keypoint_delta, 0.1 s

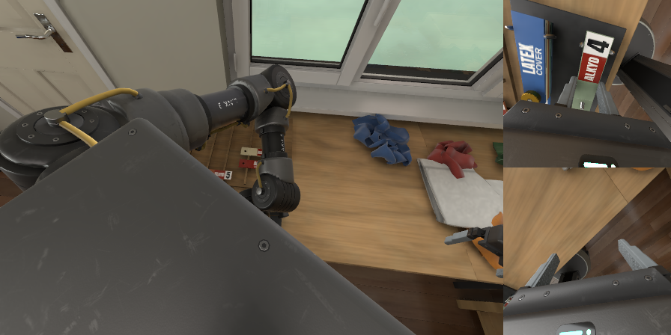R 573 564 62, 0 100 0, 77 0 -64, 110. L 2 675 159, 0 100 0, -12 0 -99, 37. Head 40 60. Camera 1459, 0 87 50, 100 0 0

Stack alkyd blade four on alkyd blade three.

R500500500 L500514500501500509499500491 E499500
